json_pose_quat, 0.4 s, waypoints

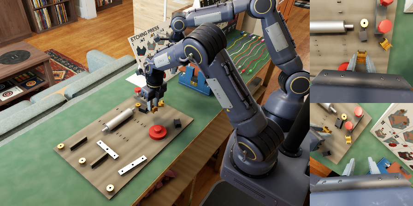R 545 -18 178, 5 5 -100, 69 -72 0, 40. L 517 162 77, 7 -1 -100, -12 -99 0, 25. Base. Camera -4 798 773, 48 -60 -64, -78 -63 1
{"right": {"position": [0.545, -0.018, 0.178], "rotation": [0.014, -0.928, -0.371, -0.031], "gripper": 0.040}, "left": {"position": [0.517, 0.162, 0.077], "rotation": [0.002, 0.998, -0.061, 0.035], "gripper": 0.025}, "base": [0.000, 0.000, 0.000]}

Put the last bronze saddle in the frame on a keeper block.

{"right": {"position": [0.547, 0.047, 0.124], "rotation": [0.014, -0.930, -0.366, -0.032]}, "left": {"position": [0.518, 0.209, 0.175], "rotation": [0.001, 0.999, -0.015, 0.035], "gripper": 0.000}}
